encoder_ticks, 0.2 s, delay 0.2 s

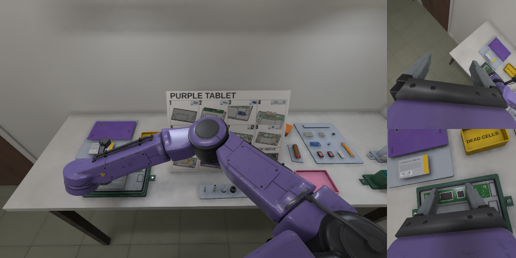R joints 87 -5 75 73 19 106 76, 571 64 35, 58 -27 -76, -42 -91 0, 65. L joints 153 87 66 121 45 116 5, 460 410 353, 62 16 -77, 24 -97 0, 94. Torso joints 682. Base. Head -26 46. Camera 122 -35 599, 63 -30 -72, -43 -90 0
3043,1989,2905,2879,2270,3249,2915,65,3790,3041,2799,3419,2556,3368,2103,94,682,0,0,2048,1755,2569

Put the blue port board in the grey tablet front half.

3099,2006,2926,2916,2297,3287,2884,56,3790,3042,2799,3420,2556,3369,2103,94,682,0,0,2048,1756,2569
